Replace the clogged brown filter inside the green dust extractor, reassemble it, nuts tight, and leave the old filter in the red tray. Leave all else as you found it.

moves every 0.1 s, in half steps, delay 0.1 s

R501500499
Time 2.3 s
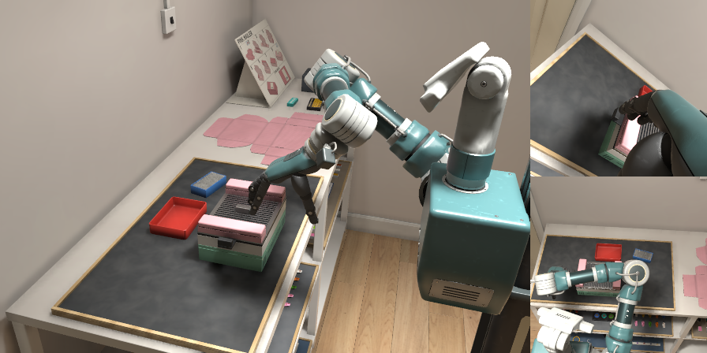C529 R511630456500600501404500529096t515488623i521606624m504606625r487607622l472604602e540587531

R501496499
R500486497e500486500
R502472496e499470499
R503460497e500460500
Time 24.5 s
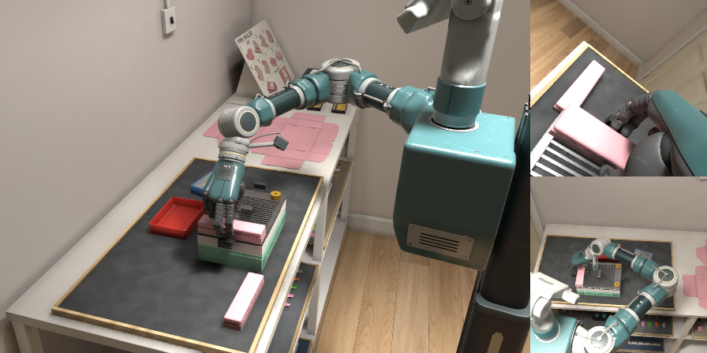C529 R484656484500600500472500404040t515520624i524574626m506575625r490540566l478539559e550598559

Rt500505500i500495500m500495500
Ri500495500m500496500
Rt500499500i500499500m501500500
Rt501508498i499496499m500497499r500500499l500501499
Rt501518496i499493498m500493498r500500497l501501498
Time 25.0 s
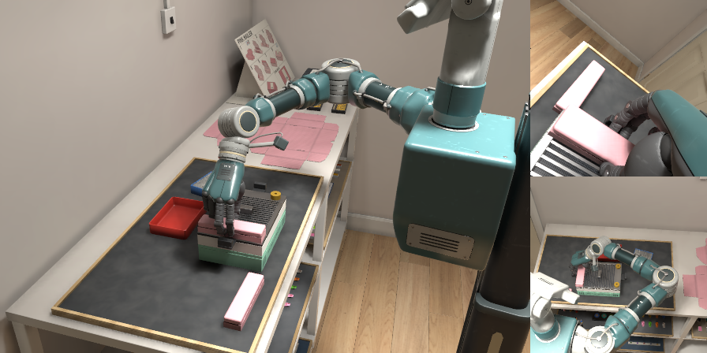C529 R484656484500600500472500404034t515521625i524570626m506571625r490540566l478539559e550598559

Rt502524493i499489497m499490496l501501497
R502492496t502522494r500500497
R502484496t502522493i499488497m499489496r500500497l500500498
R500474497t502522494m500489497r500500497l500500498
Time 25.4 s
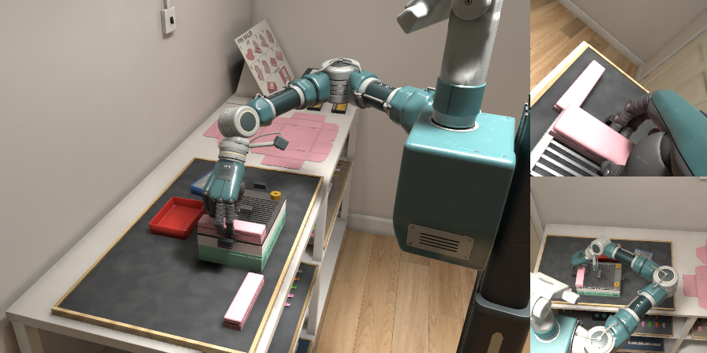C529 R484655484500600500472500404031t515524624i524570625m506570625r490540563l479540557e550598559

R501470499r500500497l500500498
R501480499r500500497l500501498e500486500
Re501488499
R502500496r500501498l500501498
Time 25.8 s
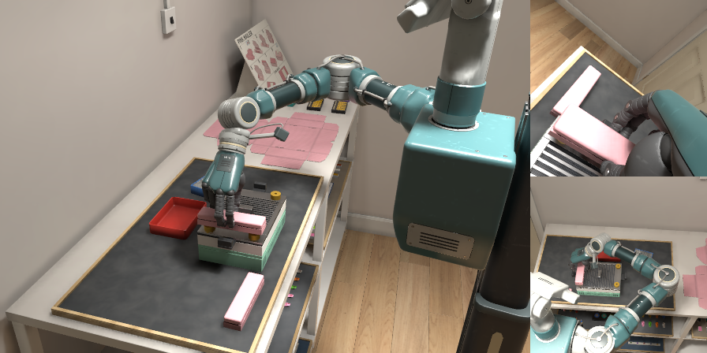C529 R484650484500600500472500404031t515524624i524570625m507570625r490540559l479540554e550595560

hold
R499492499
R493486498r500501499l500501498
R482476501
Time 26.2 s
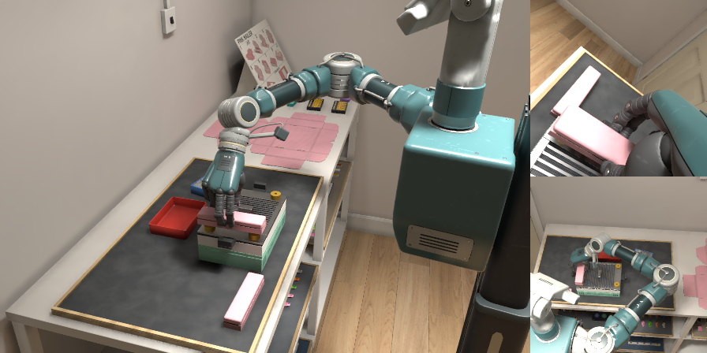C529 R484650484500600500472500404031t515524624i524570625m507570625r490541557l478541552e550594559

R457478504
R433486508r499501499
R410494513500502500500e450504462
R395500517e438510449
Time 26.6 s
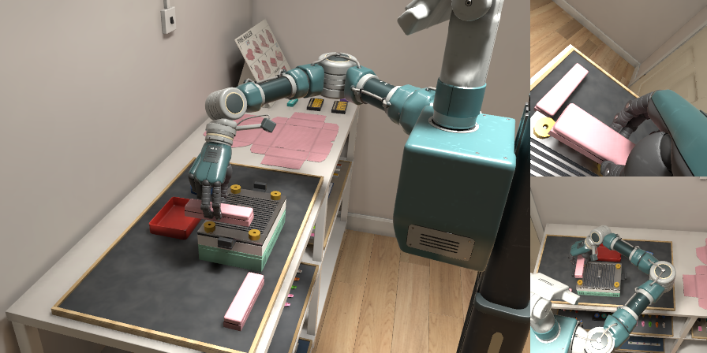C529 R475646486500600500472500404031t515524624i524570625m507570625r490542556l478542551e545594556

R391504518e430516437
R395514517e431522430
R413542513e441532432
R435568509e452540438
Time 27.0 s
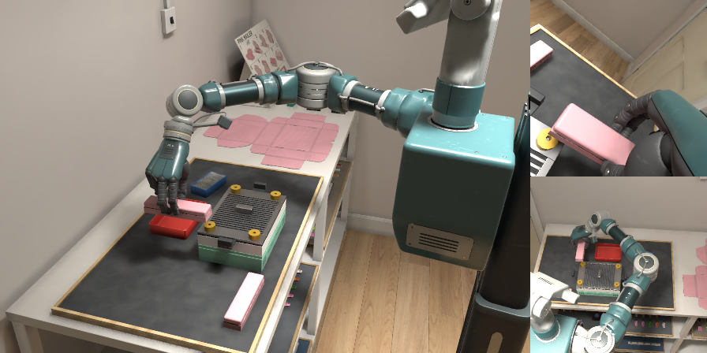C529 R449648490500600500472500404031t515524624i524570625m507570625r490542556l478542550e528599539

R466580505
R489578500
R501570499
R503560497
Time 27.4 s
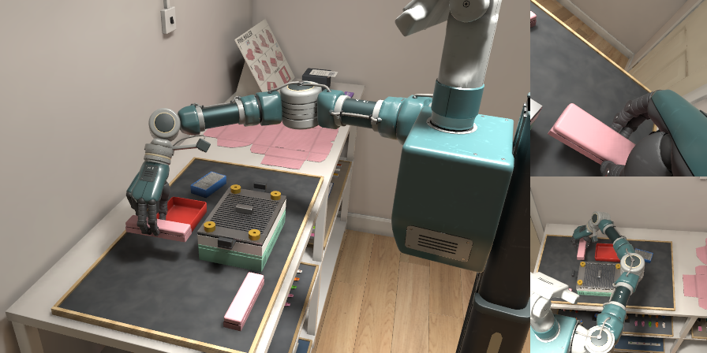C529 R442665492500600500471500404031t515524624i524570625m507570625r490542556l478542550e525609533

R501546499
R500536497
R502522496
R503512497
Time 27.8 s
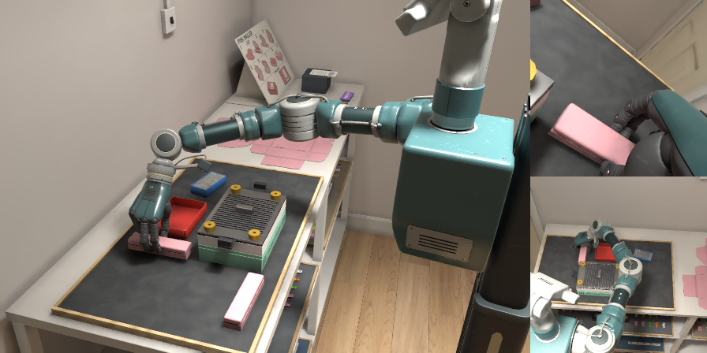C529 R442674492500600500471500404031t515524624i524570625m507570625r490542556l478542550e524613532

R501504499
hold
hold
hold
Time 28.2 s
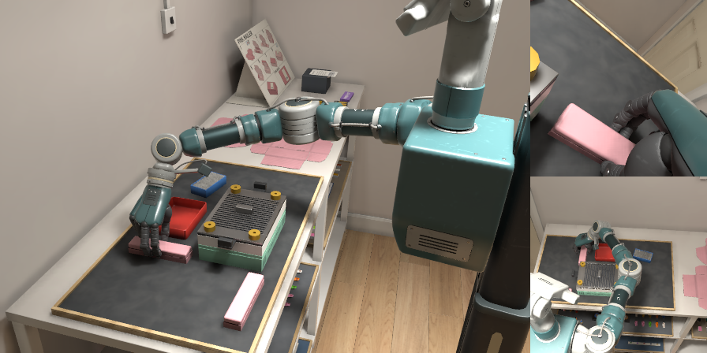C529 R442676492500600500471500404031t515524624i524570625m507570625r490542556l478542550e524614532

Rt502512498i499494499m500494499
Rt499500500i500499500m500499500
Rt500499500i500501500m500501500
Rt500499500i500502500m500502500
Rt500499500i500503500m500503500
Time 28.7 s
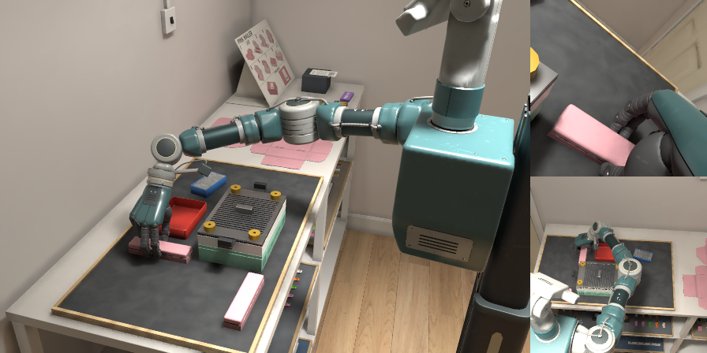C529 R442676492500600500471500404035t515522624i524571626m507572626r490542556l478542550e524614532

Rt500498500i500503500m500503500
Rt500495500i500505500m500505500r500500503l500498503
Rr500499504l500499503
Rr500498508l501498506
Rl501499503
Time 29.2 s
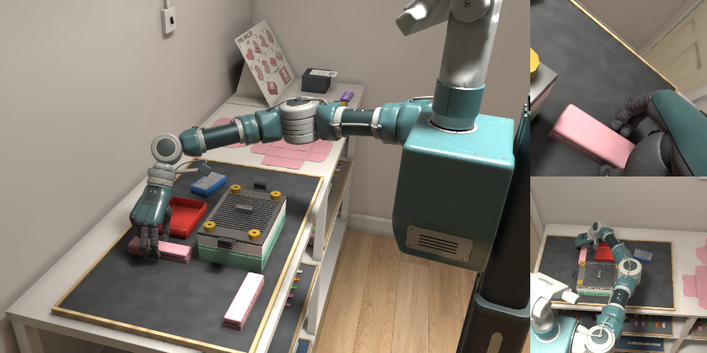C529 R442676492500600500471500404043t515518625i524576626m507577626r490542558l478541553e524614532

Rl501498503
Rr500500502l501499503
R503492497r500500502
R503482497e497486500
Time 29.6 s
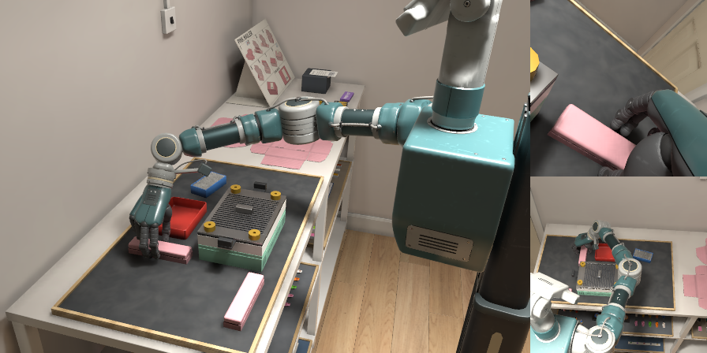C529 R442676492500600500471500404045t515517625i524577626m507577626r490540565l479539558e524614532

R503472497t500503500i500498500m499498500l500500501
R503466497500502500500t501510498i499495499m499495498r500500499l500501500
R510458496500510500500t500504499i500498499m500497499r500501500l500500501
R523448495500524500500t501511498i499494499m500494498r500501498l500501499
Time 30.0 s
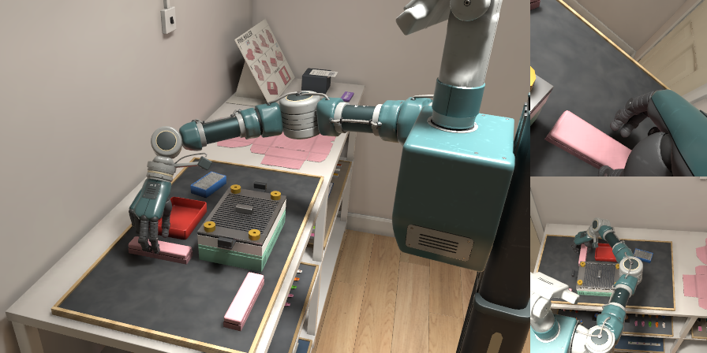C529 R443671491500600500471500404040t515520624i524575625m506575625r490540566l479539559e525610533

R541442491500538500500t499496501i500501501m500501501r500500501l500500501e545448565
R555438489500552500500i500501501
R561438486500560500500
R560442482500560500500e548400537
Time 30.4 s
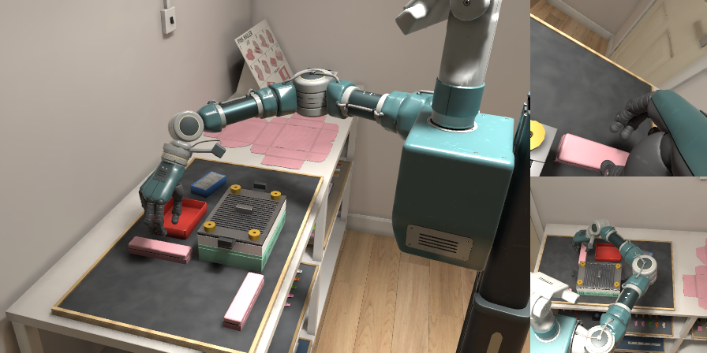C529 R450659490500600500446500416036t515522624i523573626m506573625r490540566l479539559e534599546

R559452480500558500500t500499500e539390515
R558472483499556499500
R556488486499554499500e527448505
R557494485499558499500e518490510
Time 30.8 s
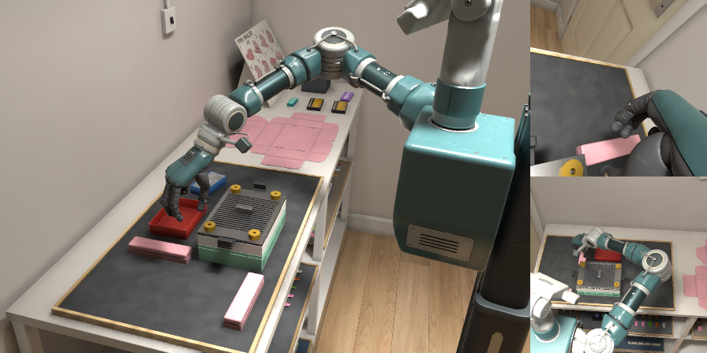C529 R465649487499600500413500450040t515520624i523574626m506574625r490540567l478539560e545575552

R560496485499564499500e510502507
R563498485500568500500
R566498482501570501500
R567498481500570500500
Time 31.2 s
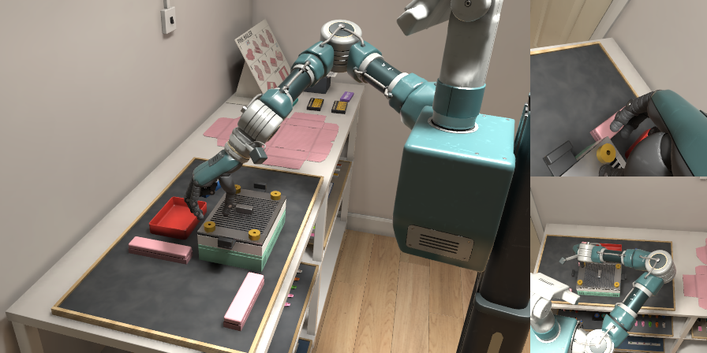C529 R476648485500600500401500489040t515519624i523574626m506574625r490540567l478539560e546575553

R567500484500570500500e464486465
R563506485500564500500e460486458
R553510486501554499500
R539514488500540497500
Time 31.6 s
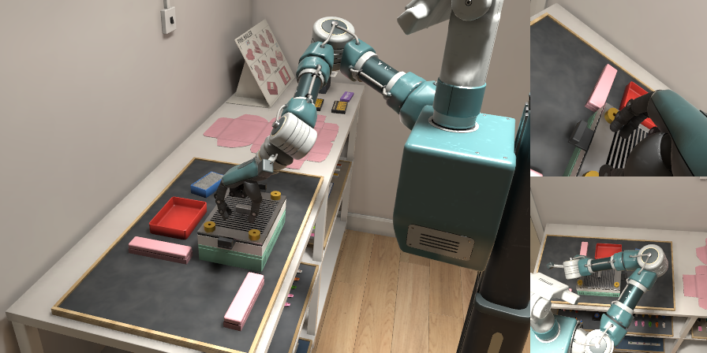C529 R492649481498600499410499543040t515519624i523574626m506574625r490540567l478539560e537572544

R527518491500528497500
R517516495501516499500
R507508496501506499500
hold
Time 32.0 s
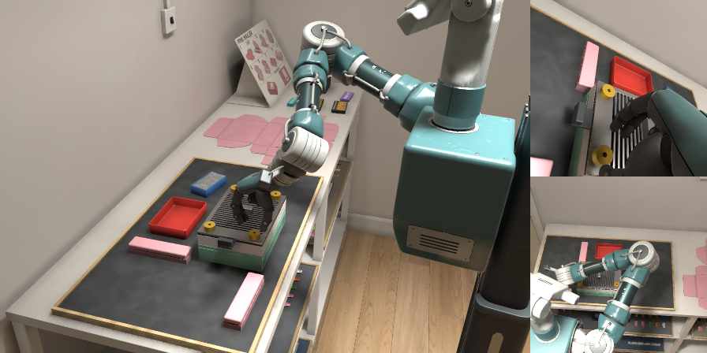C529 R497652480499600500419499558040t515519624i523574626m506574625r490540567l478539560e534574541

hold
R503506497
R503514497
R503520497
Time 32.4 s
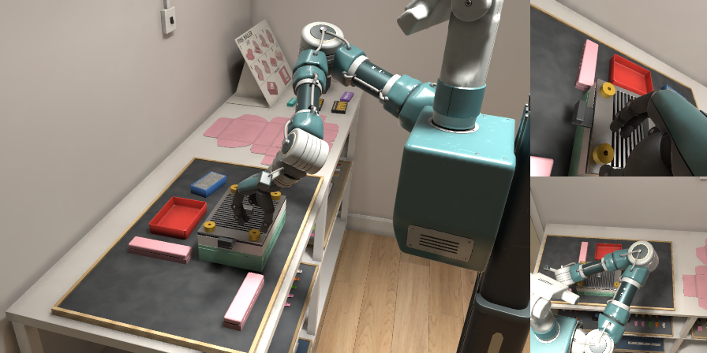C529 R497653480500600500419500559040t515519624i523574626m506574625r490540567l478539560e533575540

R501522499t500502500i500498500m500497500
R500518497t501506499i500496499m500497499r500500499l500500499
R500514497t500502500i500498500m500498500l501500500
Rt501508499i500496499m500497499l500500499
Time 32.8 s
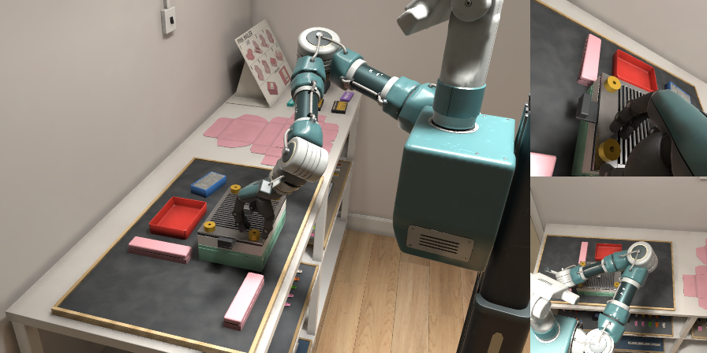C529 R497657480500600500419500559034t515523624i523571625m506572625r490540566l478539559e532578540

Rt500499500i500501500m500500501l501500500
hold
Rt499501501i500497501m500496501l500500501
hold
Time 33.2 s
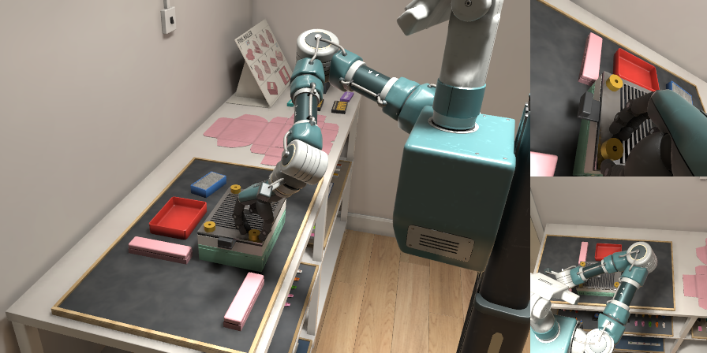C529 R497658480500600500419500559033t515523624i523571625m506572626r490540566l479539559e532578540

Rm500494499
Rt500505500i500494500m500494500
Rt500505500i500494500m500494500
Rt500501500i500493500m500495500
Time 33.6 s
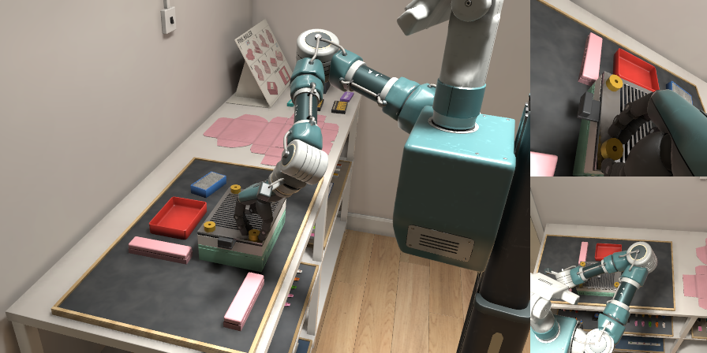C529 R497658480500600500419500559022t515527625i524565626m506564626r490540566l478539560e532578540

Rm500499499
Rt501511497i499495498m500495497l501500499
Rt502522493i499491496m500491496r500500497l501500497
hold
Rt502519494r500500497l501500497
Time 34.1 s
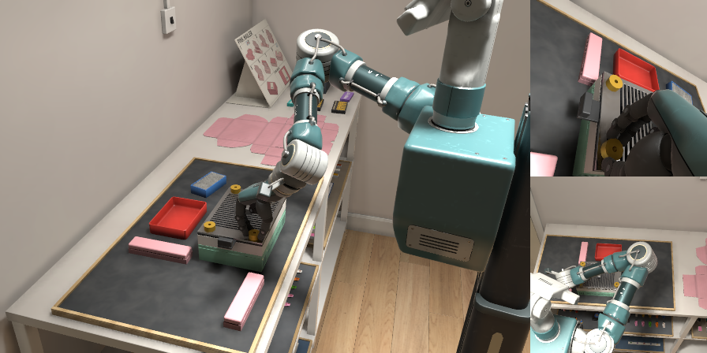C529 R497658480500600500419500559018t515529624i524561625m506562625r490540564l479539558e532578540

Ri498491497r500500497l501500497
hold
Rr500500497l500500498
Rr500501497l500500498
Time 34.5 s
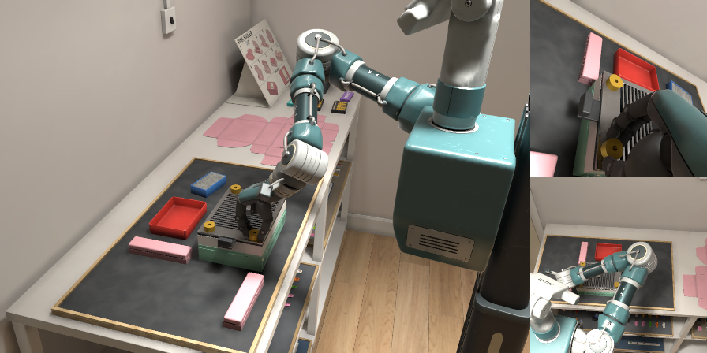C529 R497658480500600500419500559018t515529624i524561625m506562625r490540560l479539555e532578540

R500498497500474500500e518492516
R500496497500426500500r500501498l500501498
R501496499500392500500e586486576
R501498499500382500500t503521493i498490497m500490496r500501498
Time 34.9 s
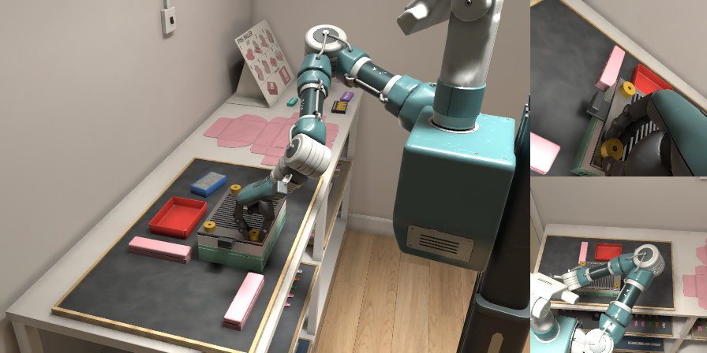C529 R497658480500600500401500515018t516529624i524562625m506562625r490541558l479540552e542576550

R500498497500400500500t502523492i498489496m499490496l500501499e575486550
R500500497500436500500t502525491i498487496m499488495r500501499
R502500496500468500500t501525491i498486495r499501499l500501499
hold
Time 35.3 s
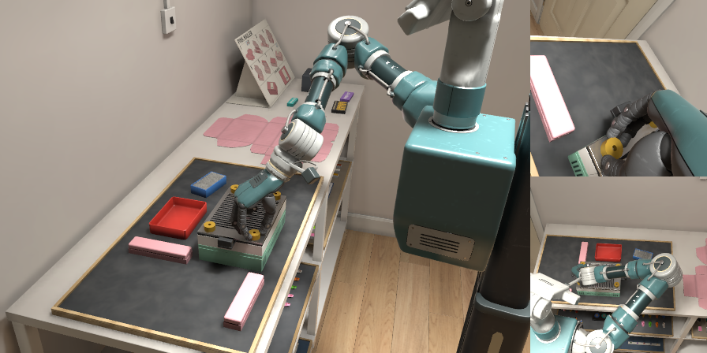C529 R497658480500600501406500465017t517529624i524562625m506561625r490542556l478541551e551574556

Ri497487495r499501499
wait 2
Rt500526490m500489495r500501500
hold
R503500497
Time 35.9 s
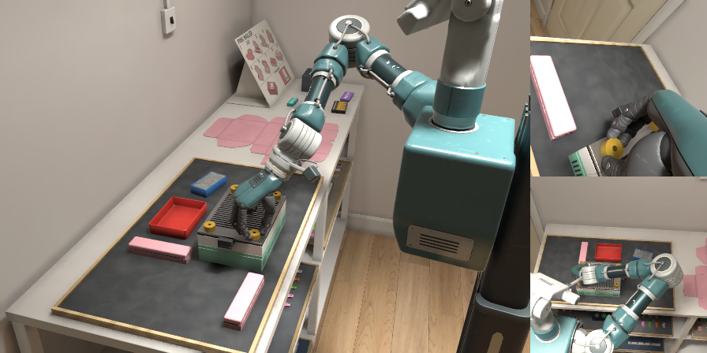C529 R497658480500600500407500463017t516530624i524562625m506561625r490543556l478541551e552573556

hold
hold
R503500497500480500500t500523492i498488496m500490496
R502500496500458500500t500521493i498489496e511468495
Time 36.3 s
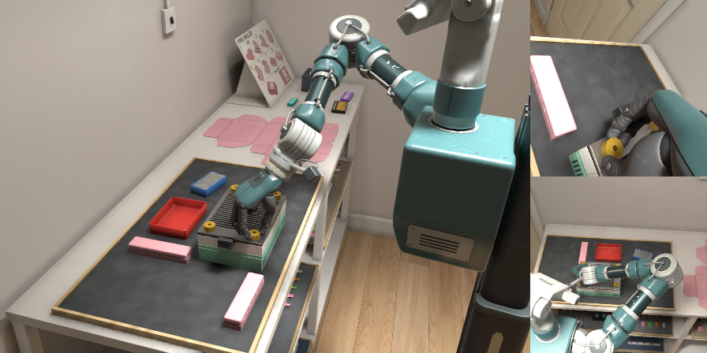C529 R497658480500600500409500458017t515530624i524562625m506562625r490543556l478541551e553573557

R502498496501450499500t500520493m500491496
R502498496500450497500t500519494i499490497
R502496496499454499500t500518495e490438457
R499496496501462501500i499491497m500491497e495480486
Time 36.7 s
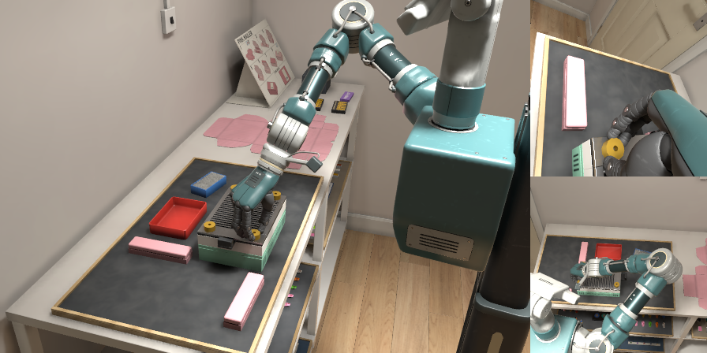C529 R497658480501600500430500428017t514529624i524561625m506562625r490543556l478541551e553560550

R500498494501466501500
R502498496500466500500m500493497e511574547
R502498496499466499500t502519494e511592550
R502496496500466500500i498493498
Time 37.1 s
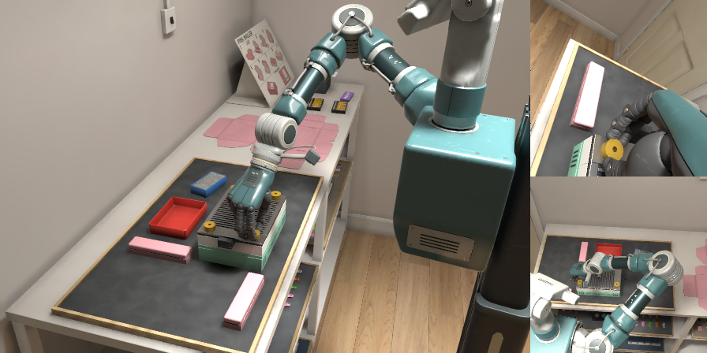C529 R497658480500600500450500413017t514529625i524561625m506561625r490543556l478541551e554572557

R503496494499466501500
R503498494500458500500
R503498497500436500500
R503498497500416500500
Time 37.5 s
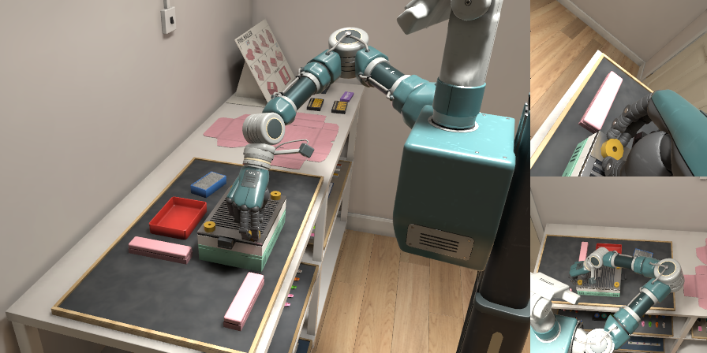C529 R497658480500600500483500401018t515529625i523561626m506562625r490543556l478541551e552585559

R503498497500402500500e444550470
R503498497500390500500
R503500497500386500500e423522438
R503500497501386499500
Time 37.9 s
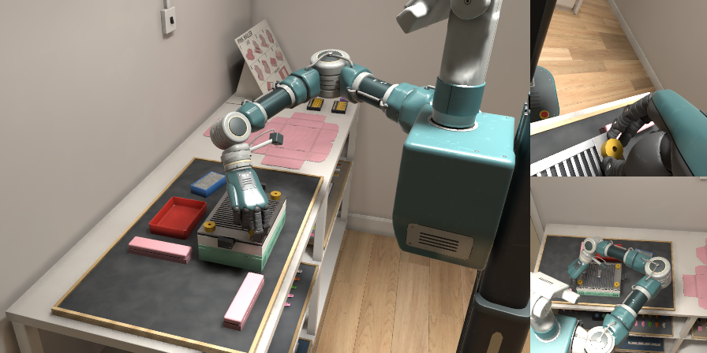C529 R497658480500600500558500418018t515529625i523562626m506562625r490543556l478541551e538593551

R503498497501386499500e429502424
R501500499501388499500
R501500499503414500500e458494444
R503498497501448501500t499516495m500494498
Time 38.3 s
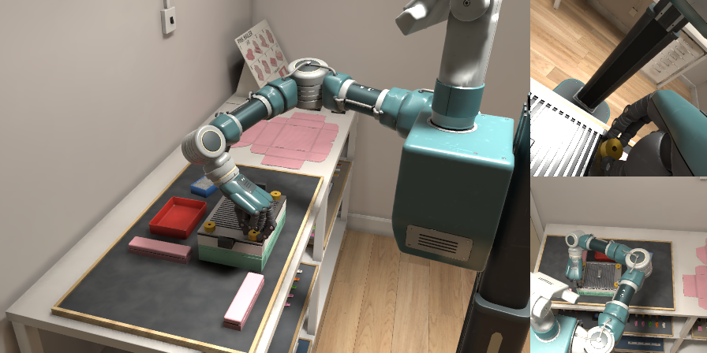C529 R497658480501600499598499482018t516529625i523562626m506561625r490543556l478541551e526593537

R501498499501484501500t499507498i500497499m500498499
R501496499503516500500t499500500i500501500m500501500
R501496499503558500500t500499500e522502532
R503496497501596501500t500499500i499502500m500502500e545498556
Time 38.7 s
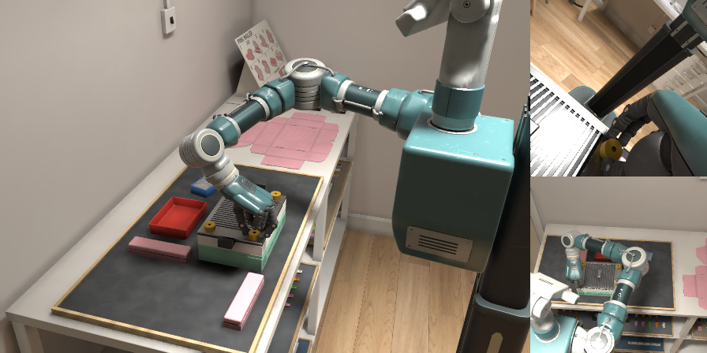C529 R497657480501600500598499479021t515527625i524563626m506562625r490543556l478541551e526593536

R501496499501614501500t501499500i500502500m500502500
R501498499501620501500t501497500i500505500m500505500e573494574
R500498497501620501500t500491499i500510500m500510500r500500503l501498503
R502500496501620501500t500493500m500509500r500498506l501498505e579474560
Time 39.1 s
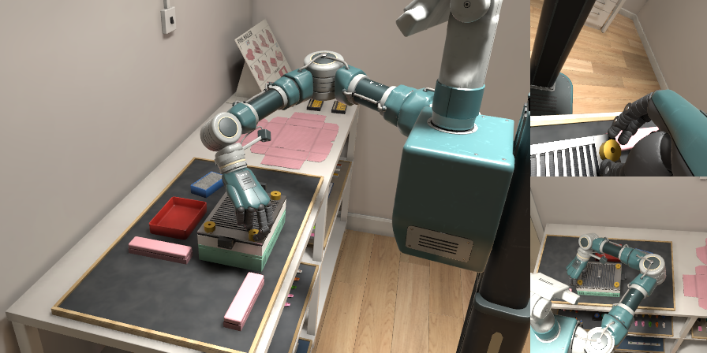C529 R497657480500600501539501408031t515523625i523568626m506568625r490543556l478541551e542591554

R502500496499610501500t500496500i500506500r501496505l500499504e571458543
R502498496499596501500r500498505l500500502
R499498496500584503500t500501500r500501503l500500502
R499498496500566503500r500501503e517424489
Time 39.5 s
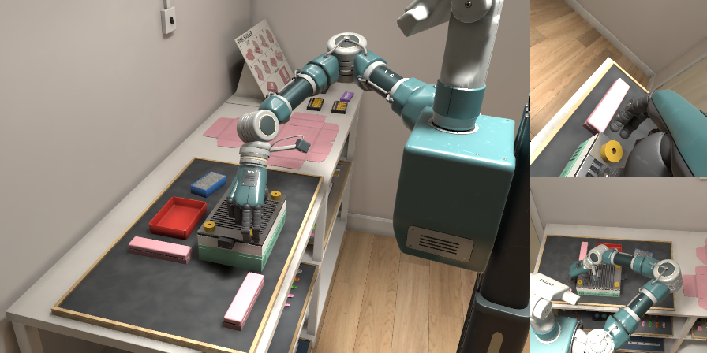C529 R497656480500600500467500406040t515519625i523574626m506574625r490540563l478540556e554580559

R500500497500548500500r500500502
R499500499500542500500l500500502e495422466
R500500500501540501500r500499501e494426462
R501498499501540501500r500500501e498460477
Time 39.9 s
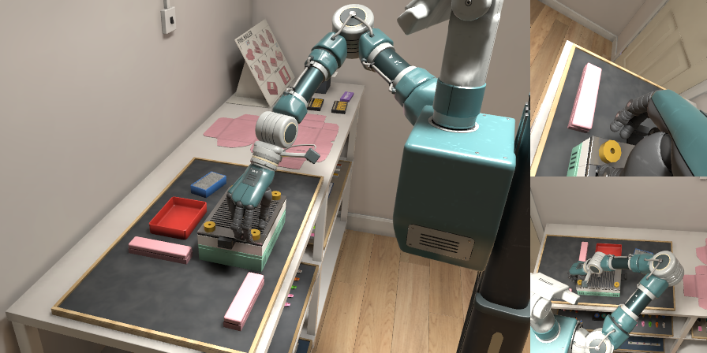C529 R497656480500600500440500420040t515519625i523574626m506574625r490540565l478539558e554567555

R503500497501542499500r500500501l501500501e505518511
R501500499500554500500e509578541
R499500501499570501500e502600542
R496498501500580503500t500503500i500496500m501498500
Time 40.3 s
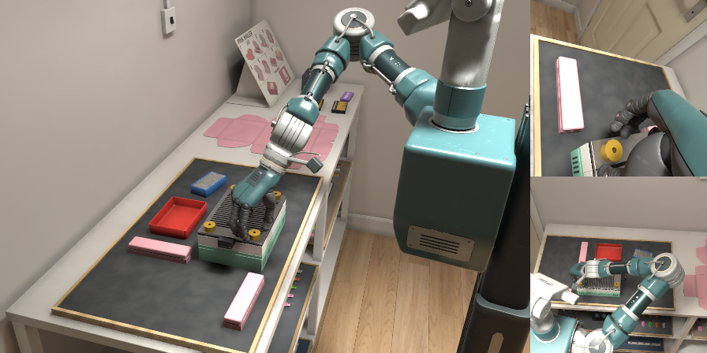C529 R497657480501600500412501453040t515519625i523574626m506574625r490540566l479539559e554575558

R500500497501592501500t500506500i500494500m501495500
R502502493500606500500i500493500e425522453
R502504496500614500500t500505500i500493500m500495500
R502506496501614501500t500505500i500493500m500495500e408516420
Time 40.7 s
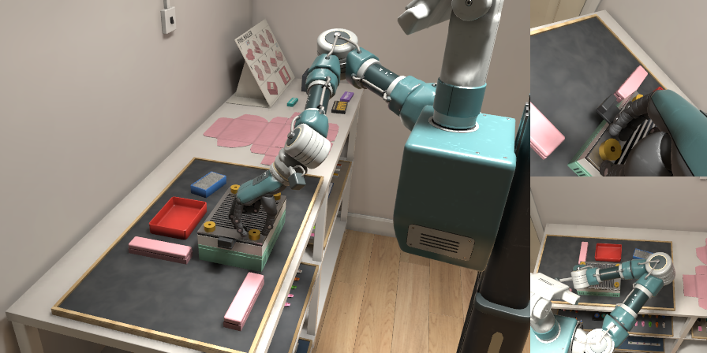C529 R497657480500600499404501527028t515525625i523567626m507569625r490540566l479539559e540581550

R503506497503578500500t500505500i500493500m500495500
R503502497503532500500t499505500i500493500m500495500
Rt500500499m500495500
Rt500504499i500497499m500498499
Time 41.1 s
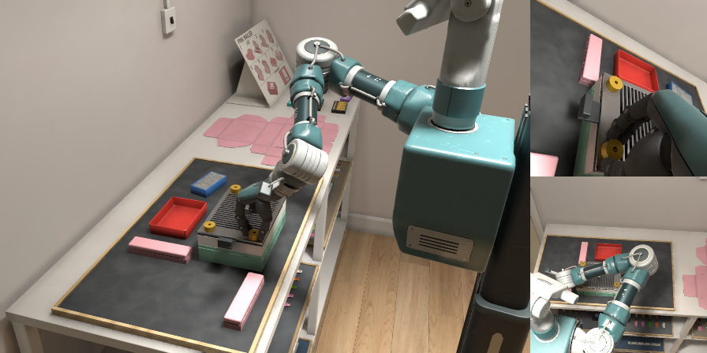C529 R497657480499600500419500559020t515527625i524561627m507564626r490540566l479539559e532583542

R503502497501496499500t501511497i499494497m499496498r500500498l500500499
R503502497501460499500t501518495i498491496m499494497r500500497l500500497
R503500500500412497500t501519494i498490496m499493497e569486561
R503498500500388497500r500500497l501501497
